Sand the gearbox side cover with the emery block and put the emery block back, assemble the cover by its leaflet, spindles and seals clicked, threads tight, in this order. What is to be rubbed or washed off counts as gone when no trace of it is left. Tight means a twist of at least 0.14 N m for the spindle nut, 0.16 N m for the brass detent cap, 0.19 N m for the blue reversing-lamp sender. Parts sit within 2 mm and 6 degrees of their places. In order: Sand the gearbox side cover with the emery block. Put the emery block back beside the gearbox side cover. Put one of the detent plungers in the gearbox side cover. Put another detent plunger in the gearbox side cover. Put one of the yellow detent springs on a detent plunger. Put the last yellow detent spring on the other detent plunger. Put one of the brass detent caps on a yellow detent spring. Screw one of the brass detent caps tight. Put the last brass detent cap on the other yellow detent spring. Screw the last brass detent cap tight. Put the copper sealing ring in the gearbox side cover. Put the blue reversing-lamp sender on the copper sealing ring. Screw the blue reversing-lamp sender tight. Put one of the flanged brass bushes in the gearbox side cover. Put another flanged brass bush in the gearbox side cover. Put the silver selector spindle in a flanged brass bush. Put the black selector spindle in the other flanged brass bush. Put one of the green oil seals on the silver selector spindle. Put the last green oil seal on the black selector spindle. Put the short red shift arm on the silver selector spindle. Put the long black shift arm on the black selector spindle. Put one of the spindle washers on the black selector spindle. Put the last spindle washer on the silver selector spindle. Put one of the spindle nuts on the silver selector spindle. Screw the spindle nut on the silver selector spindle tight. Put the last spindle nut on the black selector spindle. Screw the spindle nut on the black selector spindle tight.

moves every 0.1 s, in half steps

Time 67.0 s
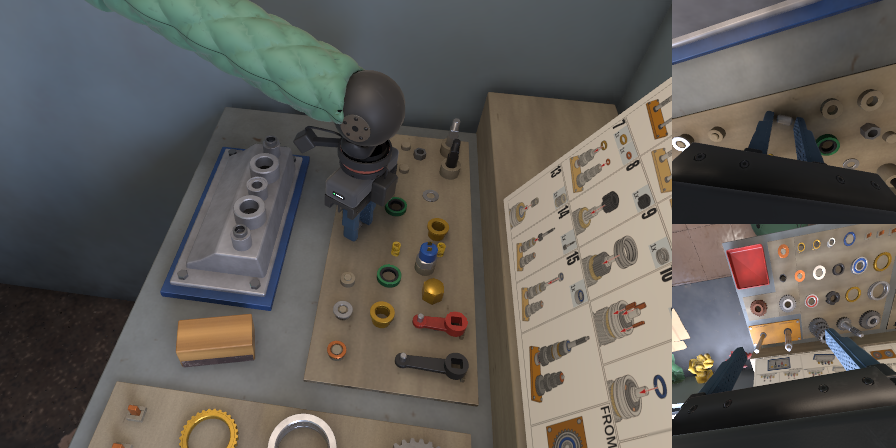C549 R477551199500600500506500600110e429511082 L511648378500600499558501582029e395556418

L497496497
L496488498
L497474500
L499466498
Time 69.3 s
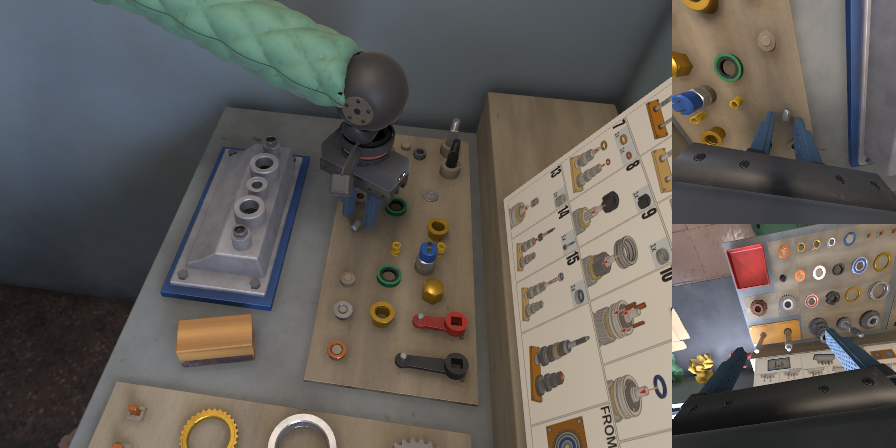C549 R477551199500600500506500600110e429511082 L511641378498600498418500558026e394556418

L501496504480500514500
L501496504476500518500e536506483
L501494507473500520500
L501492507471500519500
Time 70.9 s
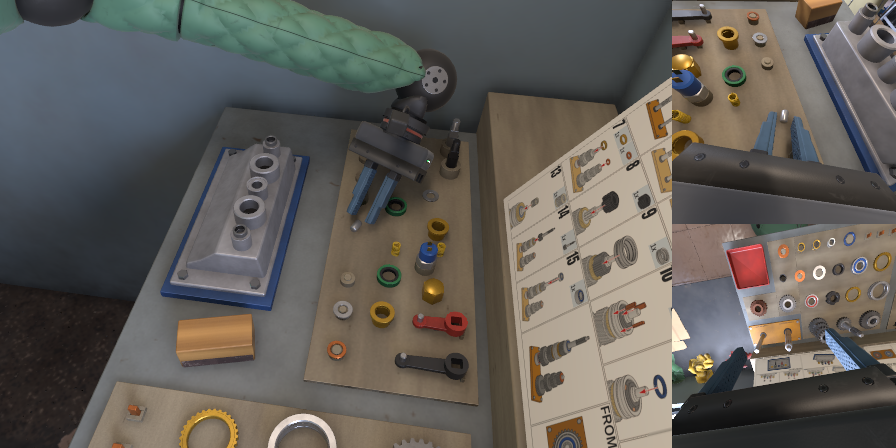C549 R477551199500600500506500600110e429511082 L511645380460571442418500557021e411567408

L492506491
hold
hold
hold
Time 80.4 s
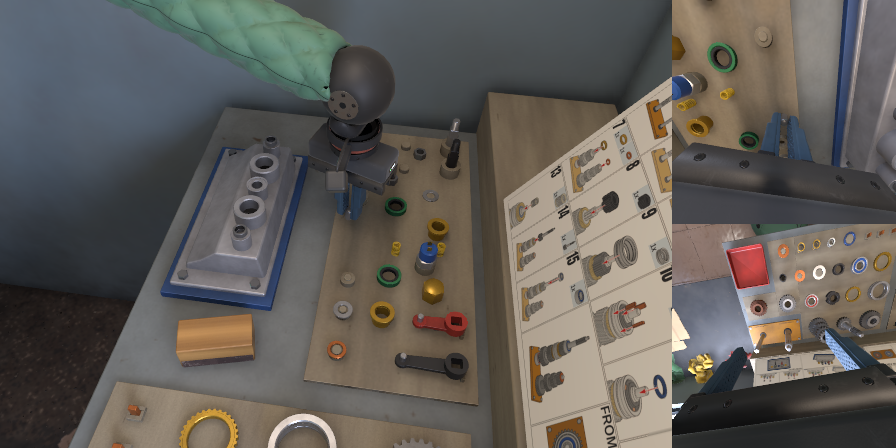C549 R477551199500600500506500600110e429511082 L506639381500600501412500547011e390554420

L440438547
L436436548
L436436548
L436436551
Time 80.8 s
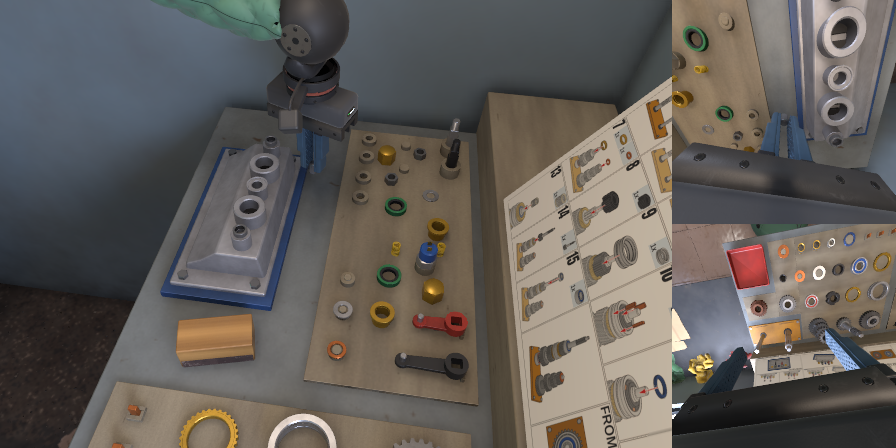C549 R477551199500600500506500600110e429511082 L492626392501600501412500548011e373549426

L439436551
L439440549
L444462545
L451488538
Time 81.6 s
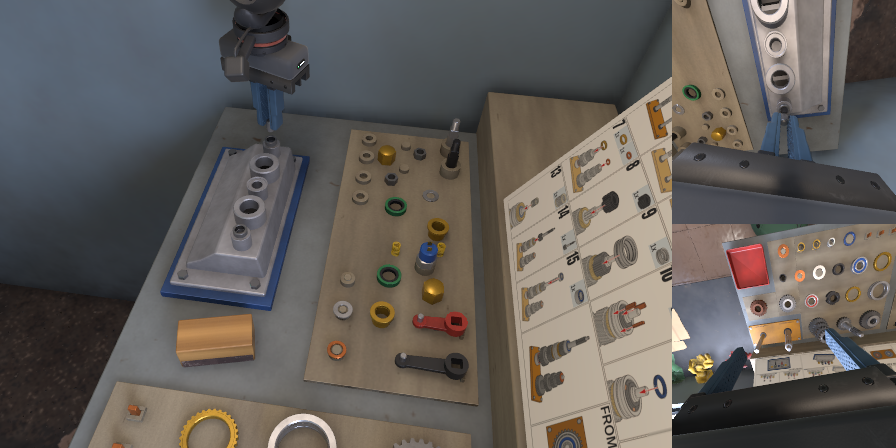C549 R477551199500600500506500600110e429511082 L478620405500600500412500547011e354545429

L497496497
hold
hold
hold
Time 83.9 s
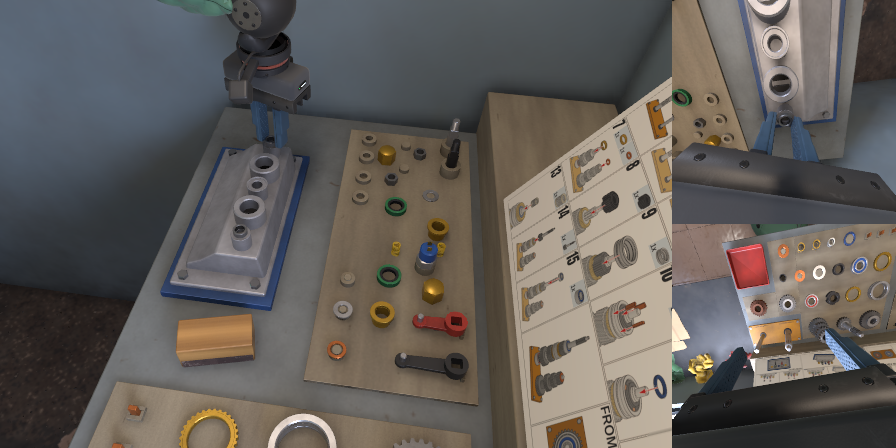C549 R477551199500600500506500600110e429511082 L478627404500600500412500547022e356546429

hold
L503472495
L515454487500496500500
L545466470500492500500
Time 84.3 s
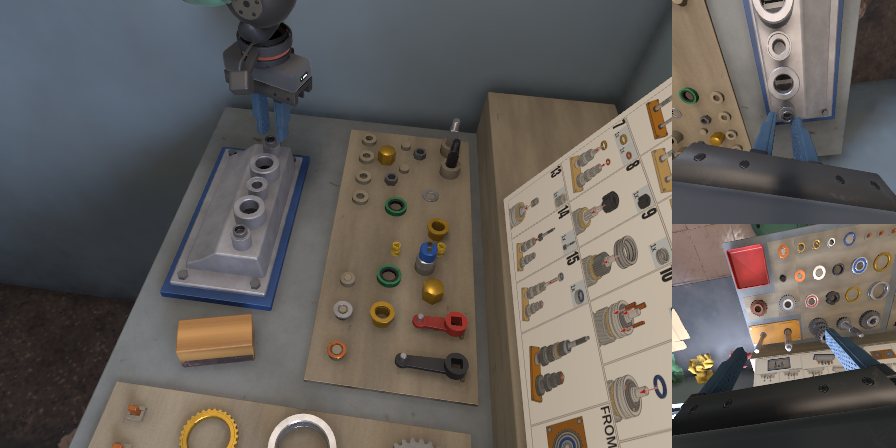C549 R477551199500600500506500600110e429511082 L479622403500600500411500547022e356546429

L572488452500488500500
L586506444500486500500e608516480
L589512444500486500500e612514474
L589514444502486499500e612516469
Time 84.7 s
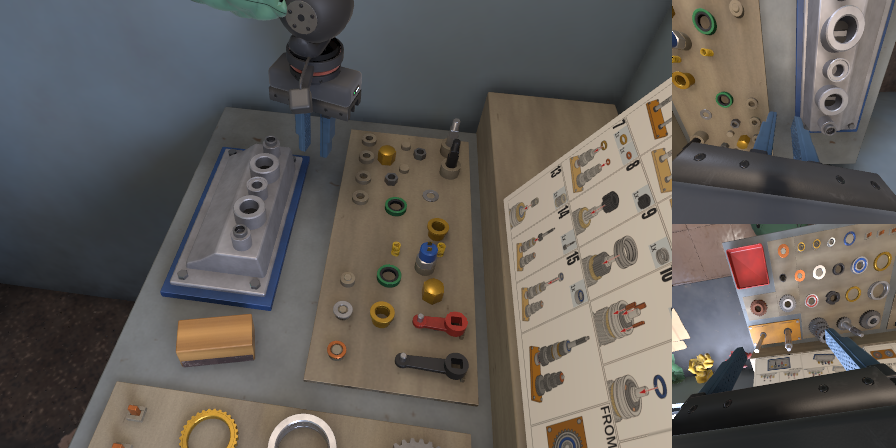C549 R477551199500600500506500600110e429511082 L494623394500600500408500539022e376549425

L587514442502486499500e608522464
L587514442500486497500e612518459
L584516445499486498500
L586514444500484500500
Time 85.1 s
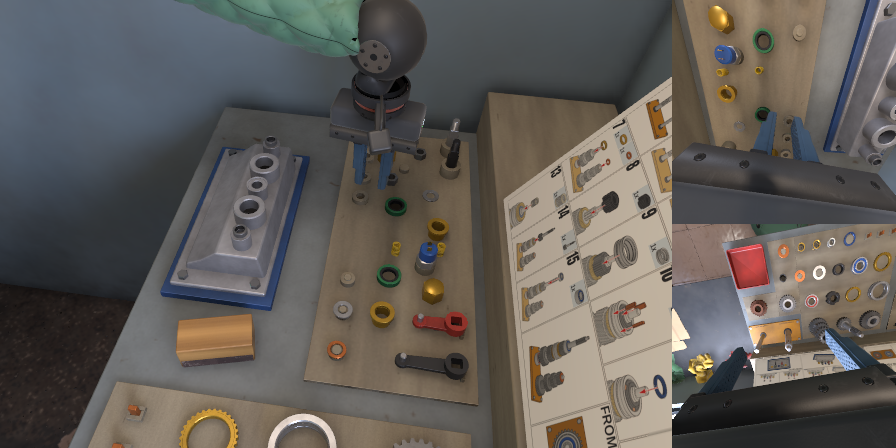C549 R477551199500600500506500600110e429511082 L514627382500600500404500529022e396552418

L586514444502486499500
L581514447502488499500
L577512451502488499500e592516441
L557506462500490497500e574510451
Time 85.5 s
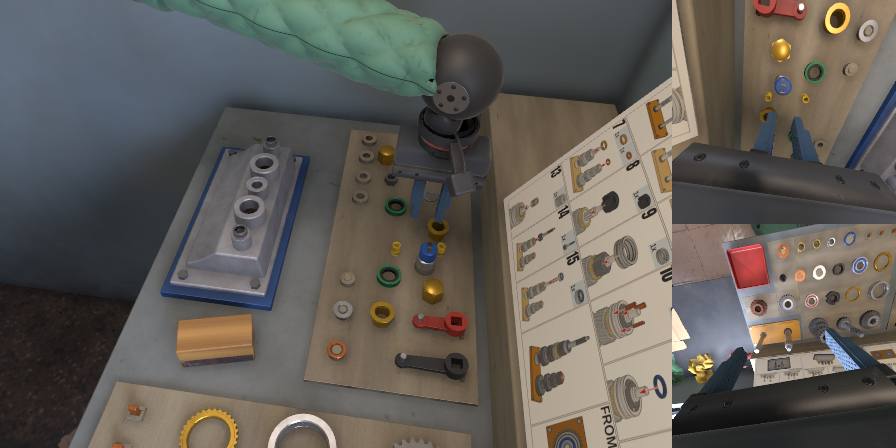C549 R477551199500600500506500600110e429511082 L535631370499600500402499517022e415555407

L535502476500494497500
L512500490
hold
hold
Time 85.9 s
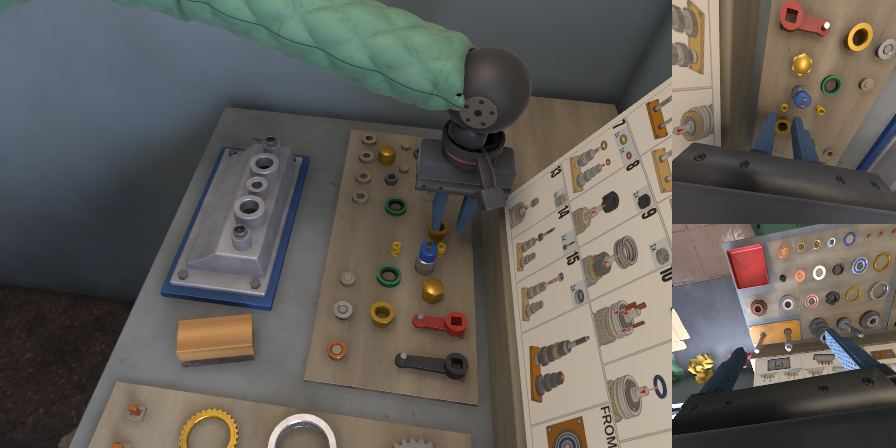C549 R477551199500600500506500600110e429511082 L540632367500600500401500515022e419556404

L497496497500500500500
hold
hold
hold
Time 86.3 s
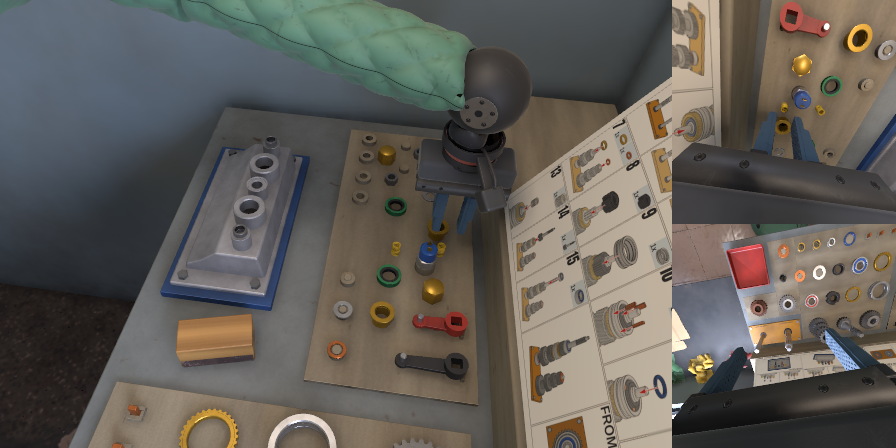C549 R477551199500600500506500600110e429511082 L540632367500600500401500515022e420556404

hold
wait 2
L497516500
L497536500
L497544500
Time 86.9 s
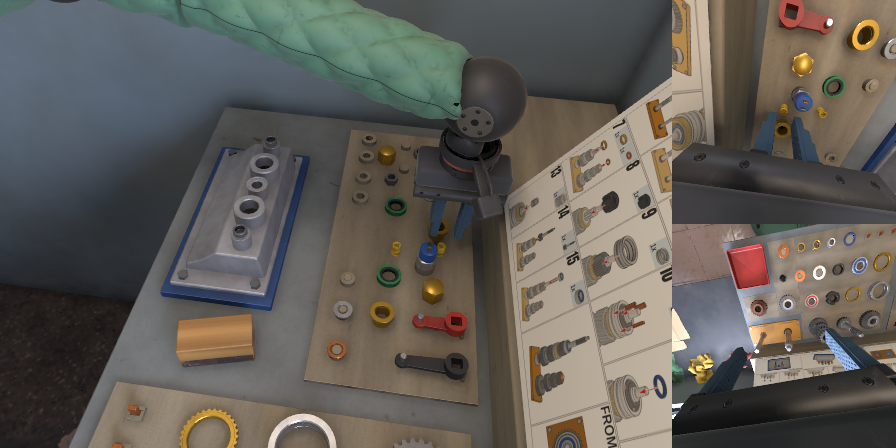C549 R477551199500600500506500600110e429511082 L540637367500600500401500515022e420558404

L498540501
L497534500
L497520500
L497506500
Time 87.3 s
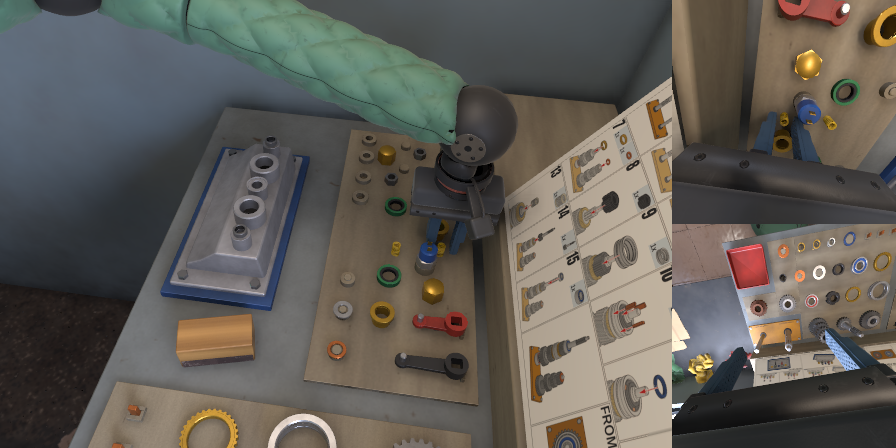C549 R477551199500600500506500600110e429511082 L540644367500600500401500515022e421561403

hold
L497496497
hold
L499496498500500500495
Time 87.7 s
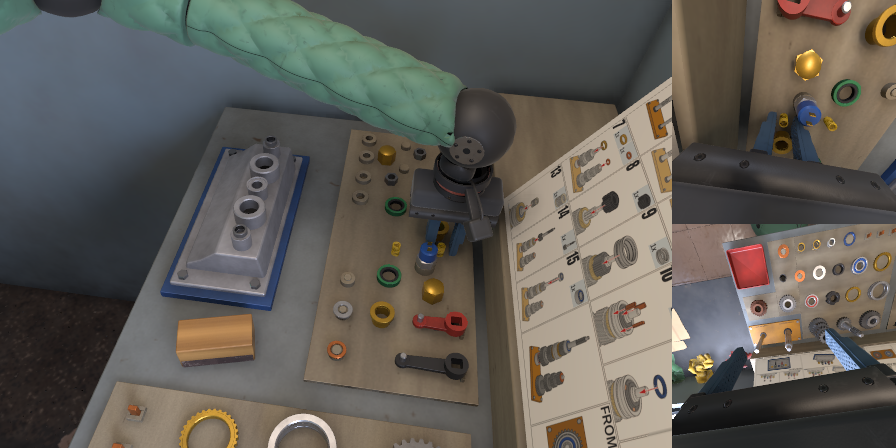C549 R477551199500600500506500600110e429511082 L540645367500600500401500515022e421561403

hold
L497496500500500500495
hold
L496496498500500500497
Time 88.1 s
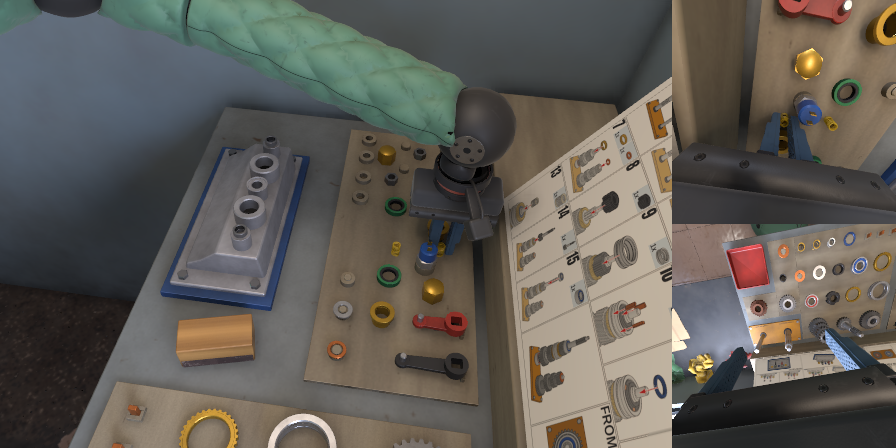C549 R477551199500600500506500600110e429511082 L540645367500600500401500515012e420561403

L497496497
L499494498500500500497
L499484498
L499470498
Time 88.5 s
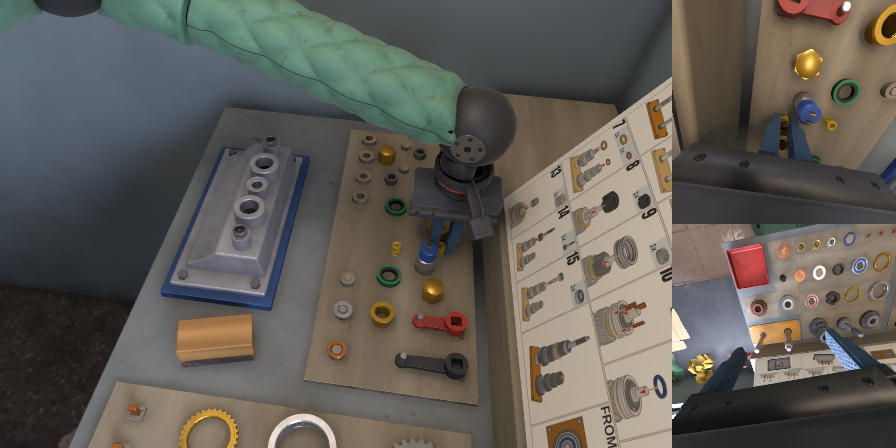C549 R477551199500600500506500600110e429511082 L540644367500600500401500515011e420561403

L499444498e510482494
L493422498
L472416495500508500500
L447430492500518500500
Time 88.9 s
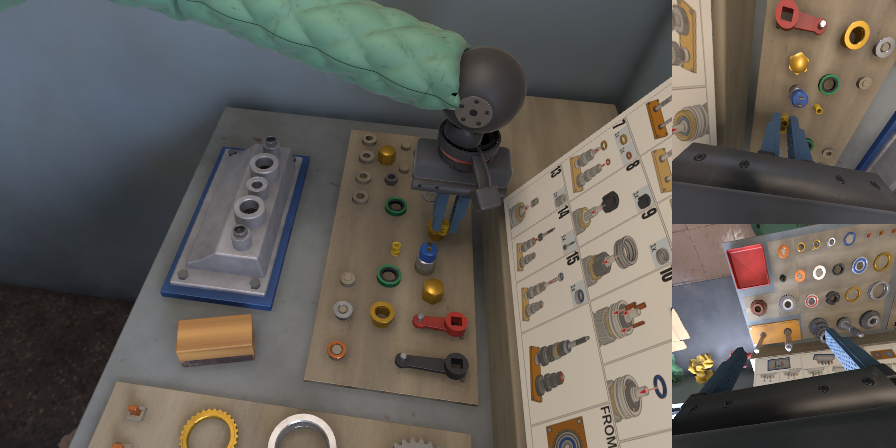C549 R477551199500600500506500600110e429511082 L538630367500600500401500517011e417555406

L425452492500526500500
L410474489500532500500
L407486489500534500500e449492530
L406490490500534500500e448490528
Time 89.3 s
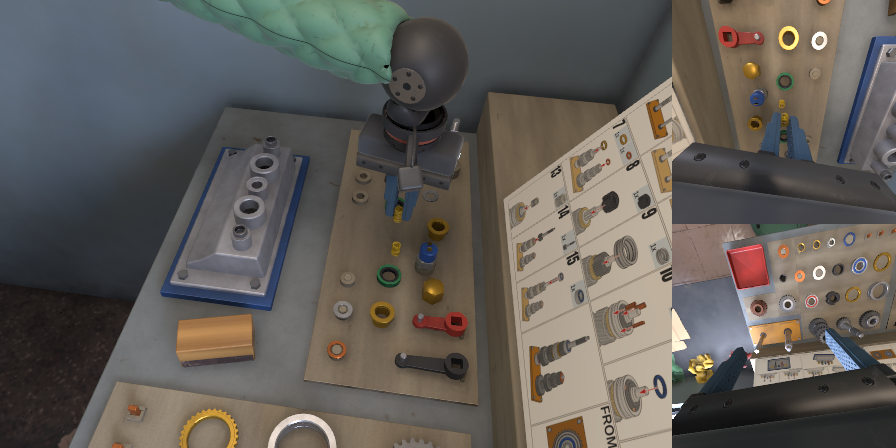C549 R477551199500600500506500600110e429511082 L522624365501600500407501536011e403552414

L406490488498534501500e447490527
L406490488500534503500e447498524
L404488489501534502500e446498522
L403490490500534500500e438496523
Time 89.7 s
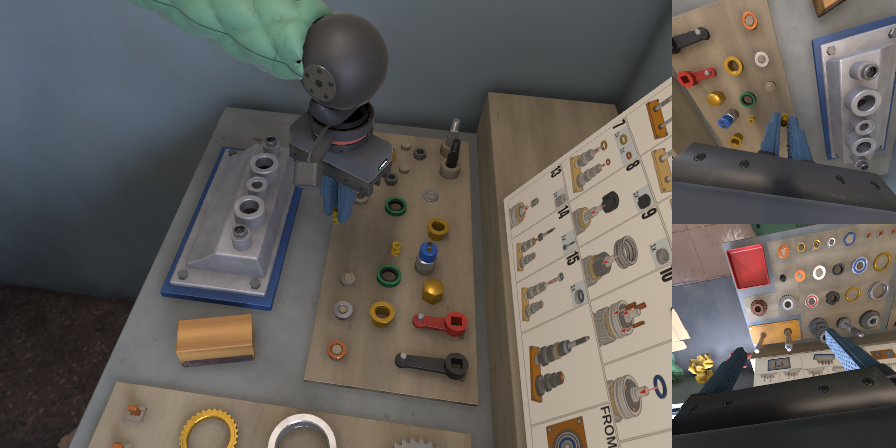C549 R477551199500600500506500600110e429511082 L500622363501600501421500561011e388550421

L406490490498534501500e441494520
L404490489498534501500
L413490490498530501500
L419490490500528503500
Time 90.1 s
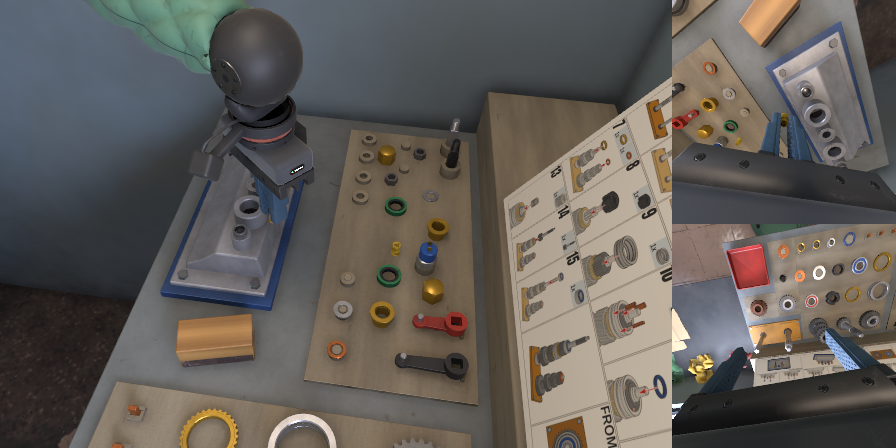C549 R477551199500600500506500600110e429511082 L480620361501600500438501578011e372548426

L440492490501522502500
L461494494500514500500
L482496497498506501500
hold
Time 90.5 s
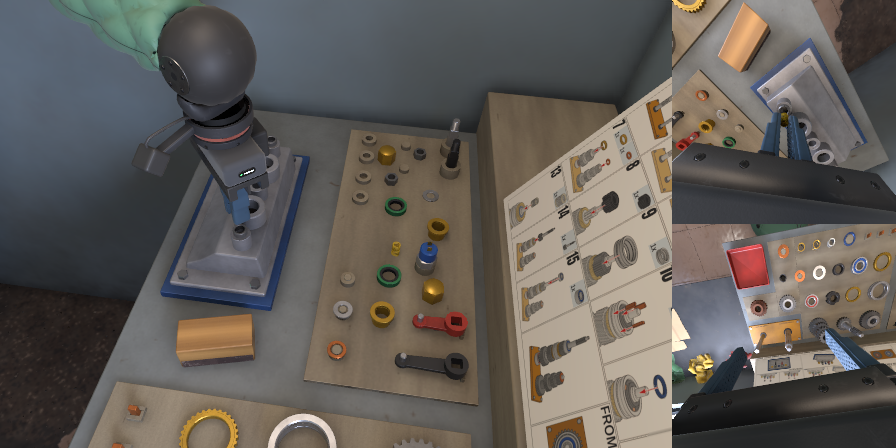C549 R477551199500600500506500600110e429511082 L471620360500600500447500585011e365547427

hold
hold
hold
L496510498
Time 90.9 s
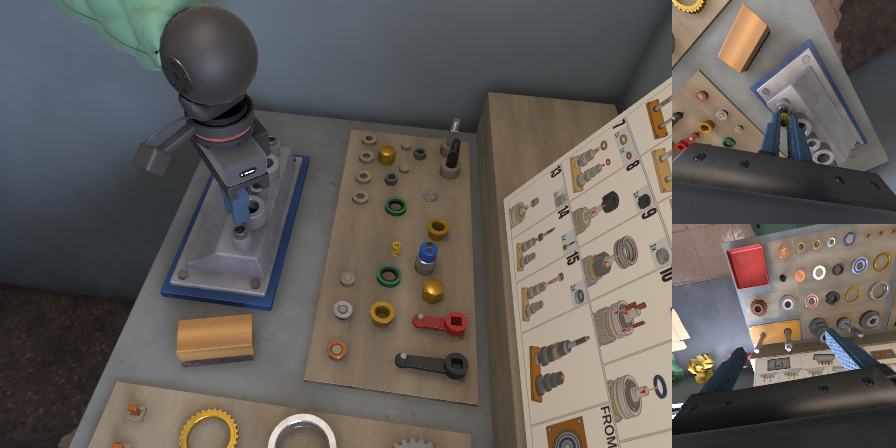C549 R477551199500600500506500600110e429511083 L471620360500600500447500585011e365547427

L497524497
L497526497
L497518497
hold
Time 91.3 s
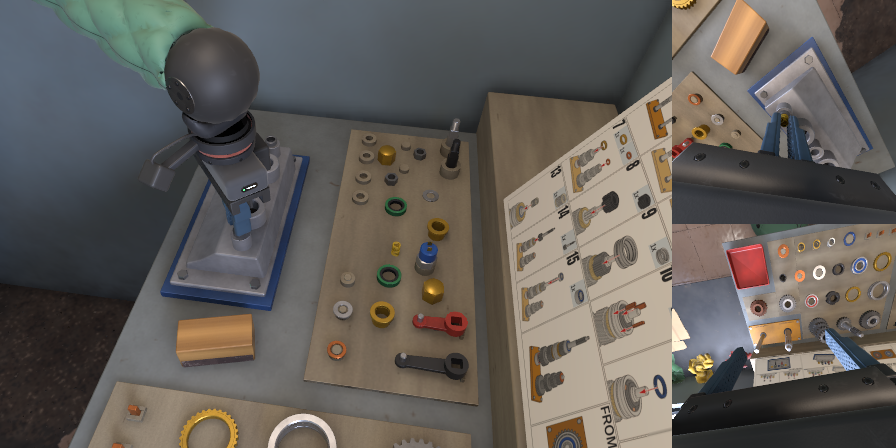C549 R477551199500600500506500600110e429511083 L471625360500600500447500585011e366548427

hold
L496498498
hold
L497496497500500500511
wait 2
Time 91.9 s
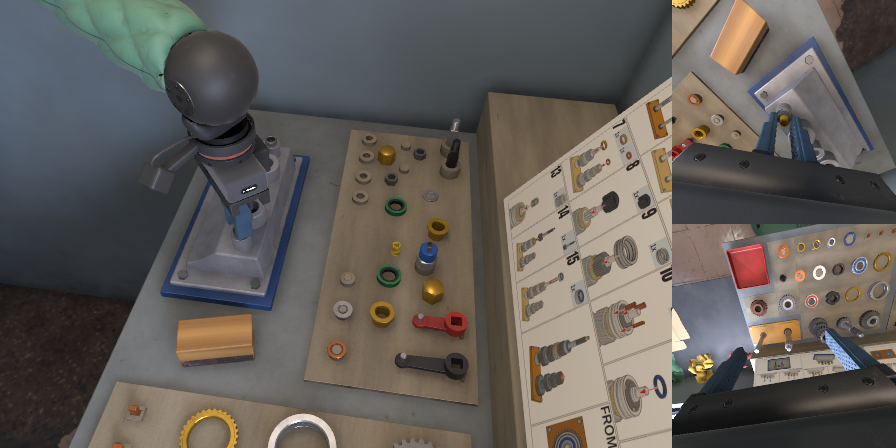C549 R477551199500600500506500600110e429511082 L471625360500600500447500585019e366548427

hold
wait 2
L497472500
L503450500500502500500
L534456503502510499500
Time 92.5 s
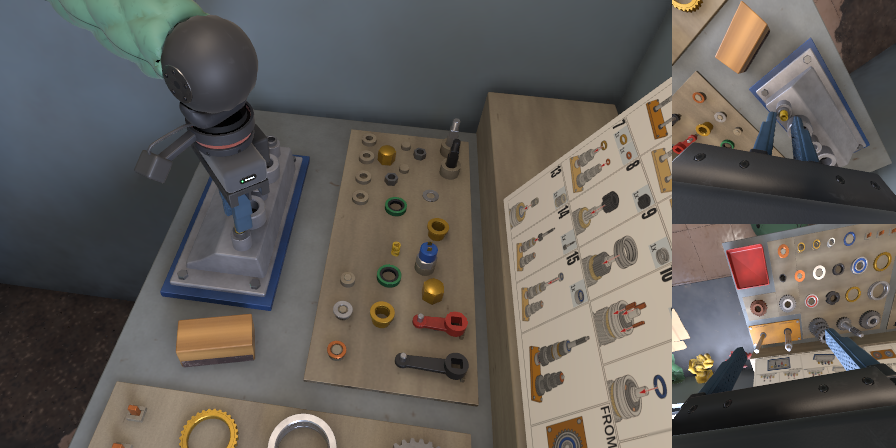C549 R477551199500600500506500600110e429511082 L471622360500600500447500585022e365548427

L566480507500520500500
L589508509500526500500e585508481
L596528511500526500500
L593534511502526499500
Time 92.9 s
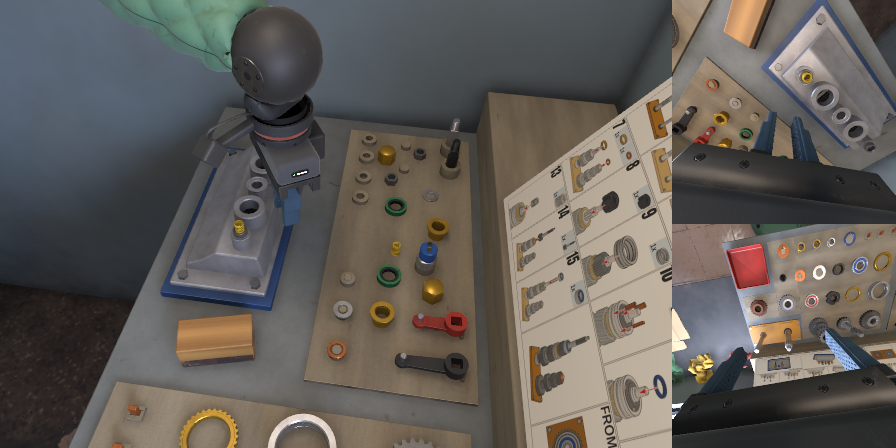C549 R477551199500600500506500600110e429511083 L489621362500600499463500593022e379549424

L591538512502528499500
L590536511502528499500
L593538511500528497500
L589536509500526497500
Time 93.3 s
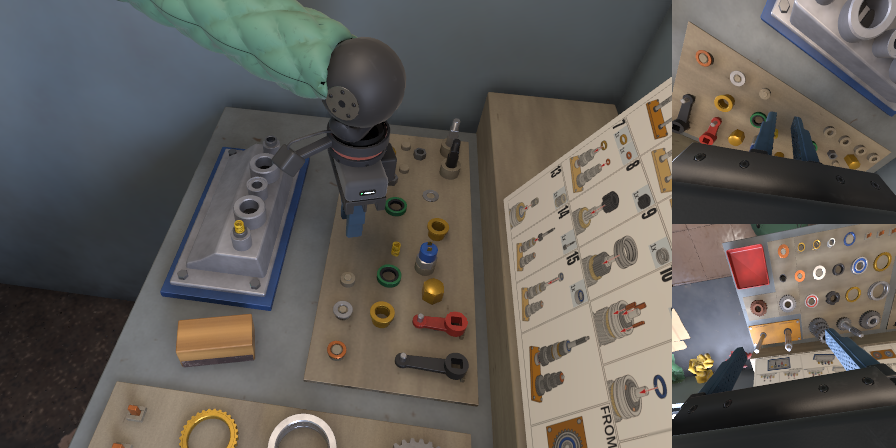C549 R477551199500600500506500600110e429511082 L507629365499600500481500598022e396553418

L580532508502522499500e580518459
L558524506502516499500e561508467
L535512504500512497500e540512477
L515502503e524512485
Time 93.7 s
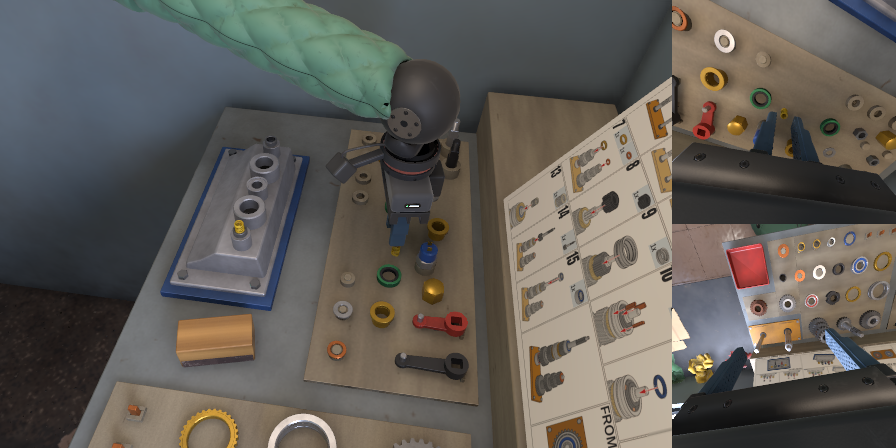C549 R477551199500600500506500600110e429511082 L523637367500600499496501600022e407555412

Le519504489
hold
hold
hold
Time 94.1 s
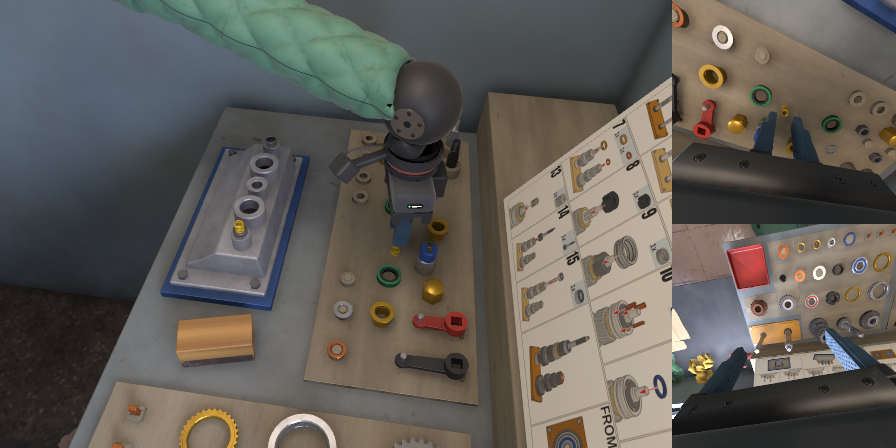C549 R477551199500600500506500600110e429511082 L524637367500600500497500600022e407555412

hold
hold
hold
L497516500
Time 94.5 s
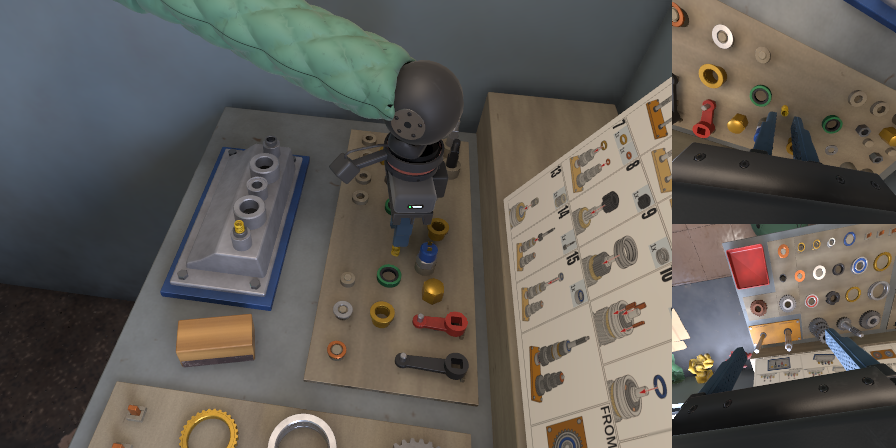C549 R477551199500600500506500600110e429511082 L524637367500600500497501600022e407555412

L497534500
L497536500
L499526498
L499510498
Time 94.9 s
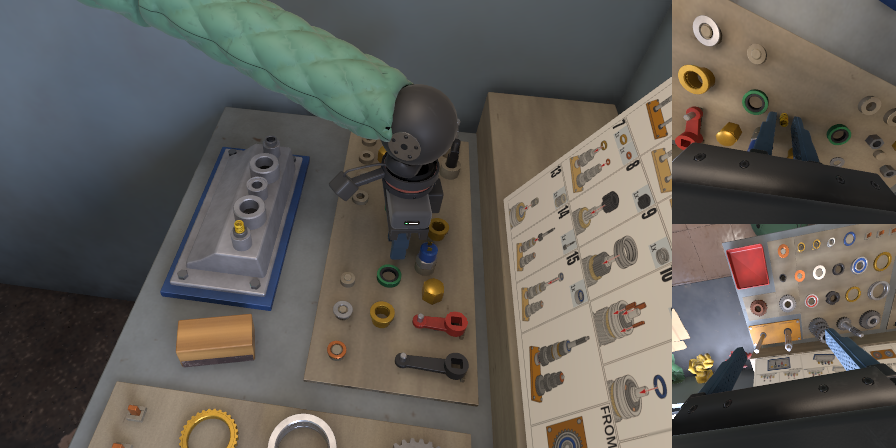C549 R477551199500600500506500600110e429511082 L524645367500600499497501600022e408558411

hold
hold
hold
L497496497500500500495
hold
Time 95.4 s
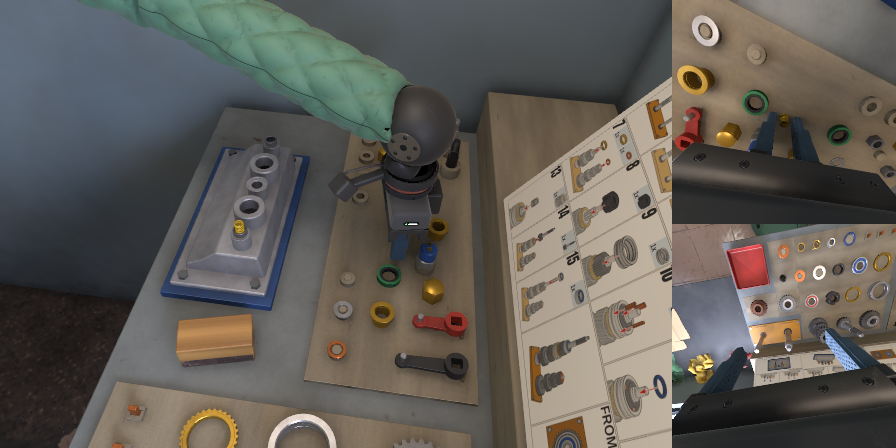C549 R477551199500600500506500600110e429511082 L524645367500600499497501600022e408558411

hold
hold
L497496500500500500495
hold
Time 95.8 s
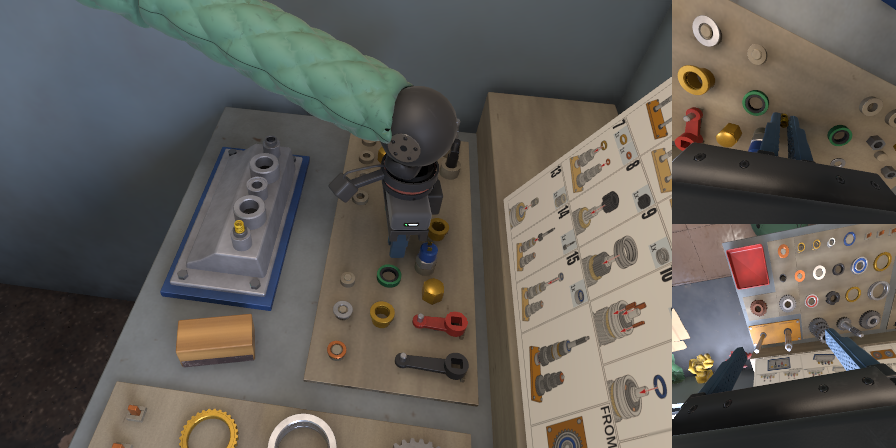C549 R477551199500600500506500600110e429511082 L524645367500600499497501600012e408558411

L499496498502500499497
hold
L499494498500500500497
L499486498
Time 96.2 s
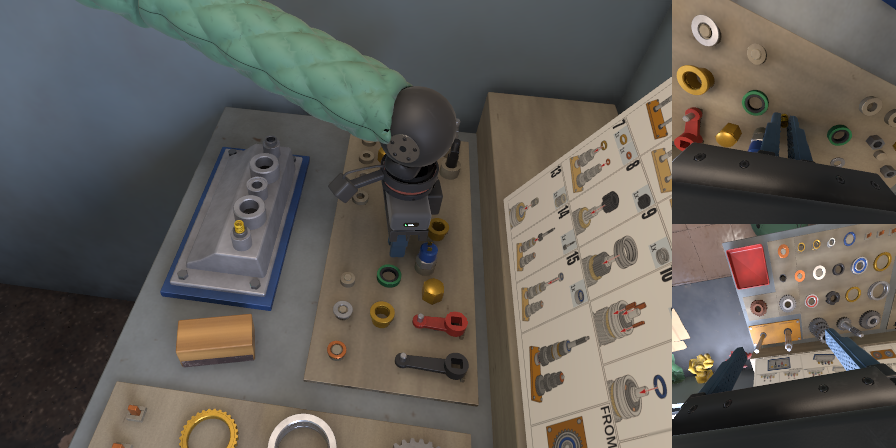C549 R477551199500600500506500600110e429511082 L524645367500600500497500600011e408558411

L493474501
L470464520
L445460541
L430456553
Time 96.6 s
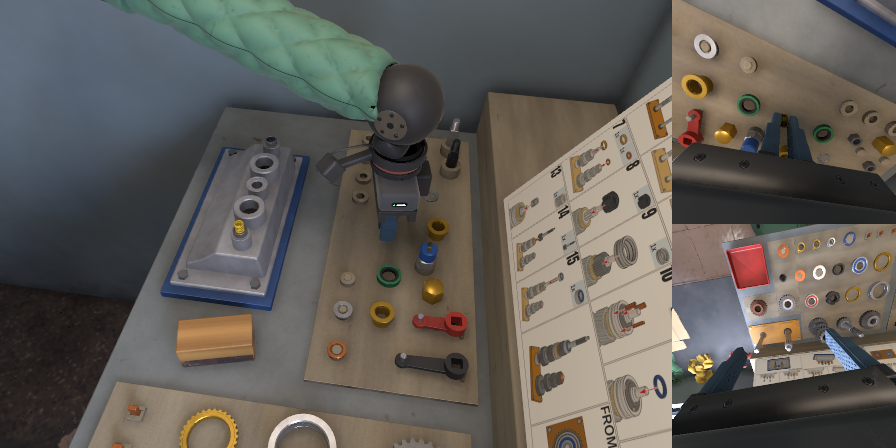C549 R477551199500600500506500600110e429511082 L520640370500600500497500600011e401555415

L425454557
L425454557
L428456555
L428456555
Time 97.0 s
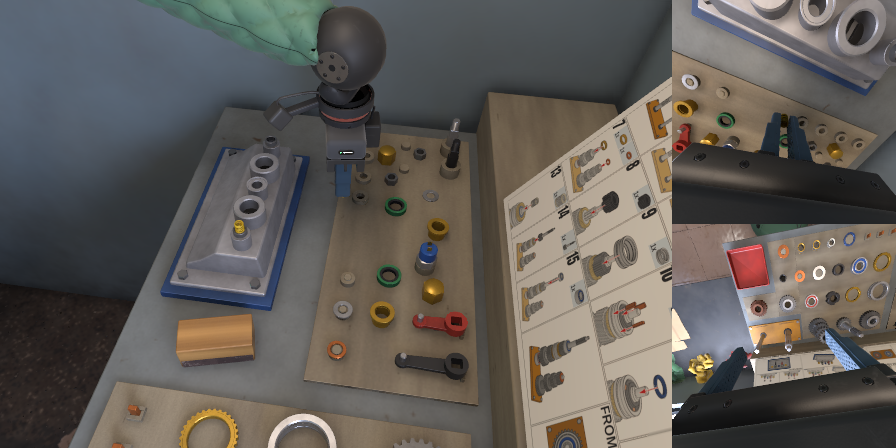C549 R477551199500600500506500600110e429511082 L502629384501600500497500600011e383551423

L425454557
L425452557
L425454557
L428462555
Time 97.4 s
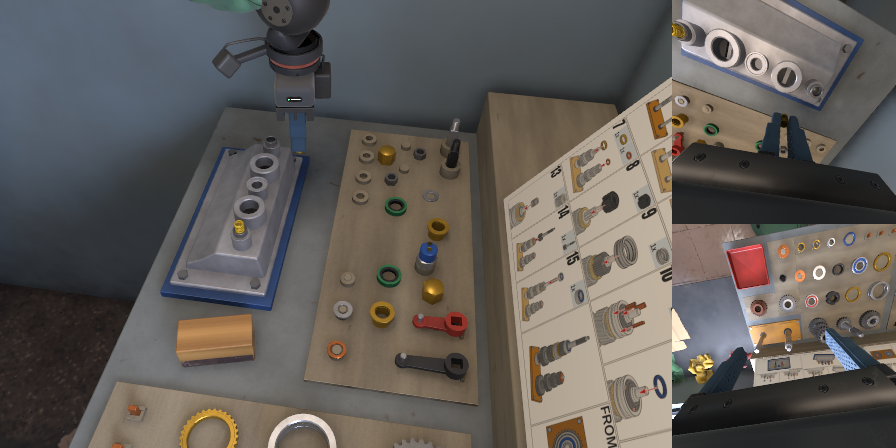C549 R477551199500600500506500600110e429511082 L488621395501600500497500600011e364547428

L436474548
L456494532
L482512510
L496512501
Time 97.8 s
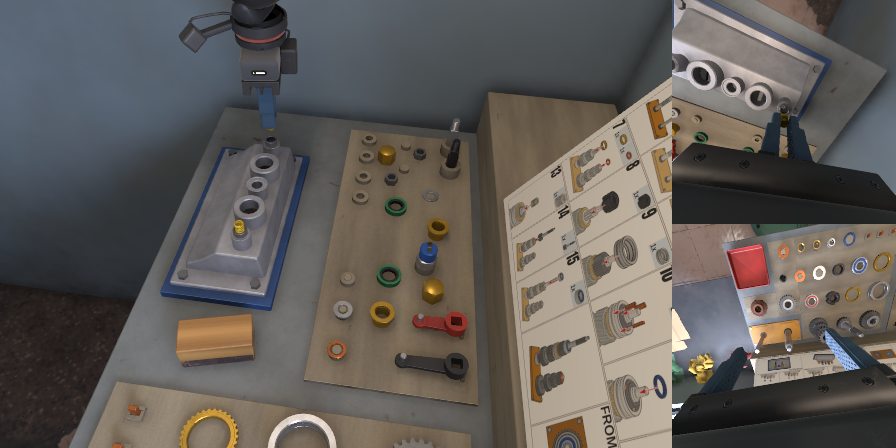C549 R477551199500600500506500600110e429511082 L477619404501600500497500600011e354545429

hold
hold
hold
hold
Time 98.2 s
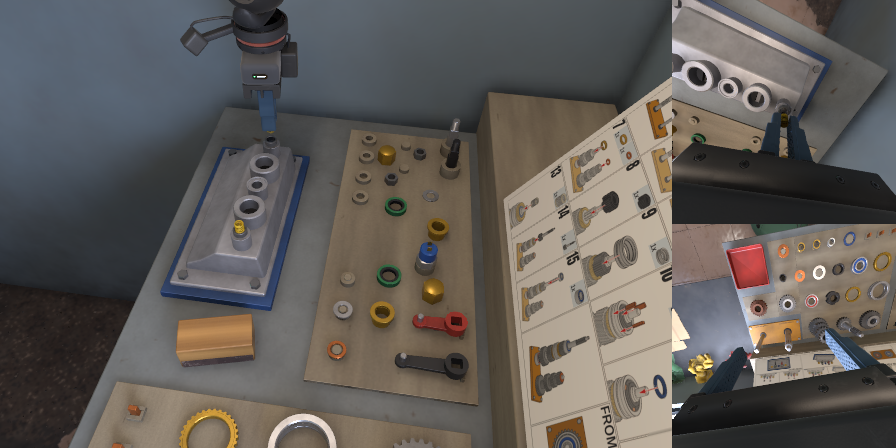C549 R477551199500600500506500600110e429511082 L477620404500600500497500600011e353545429

hold
hold
L499498498
hold
